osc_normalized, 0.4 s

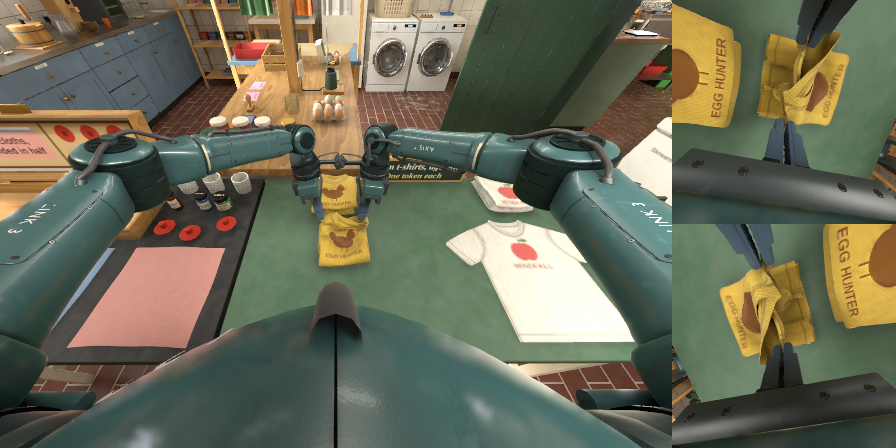R 526 -72 89, -19 14 -97, 98 -1 -19, 3. L 527 43 89, -19 -19 -96, -98 -1 20, 4. Base. Head 0 50. Camera 106 0 547, 64 0 -77, 0 -100 0

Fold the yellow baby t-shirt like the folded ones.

[0.109, 0.004, -0.126, 0.002, 0.072, 0.005, 0.93, 0.101, 0.006, -0.124, -0.004, 0.058, -0.005, 0.90, 0.000, 0.000, 0.000, 0.000, 0.000]
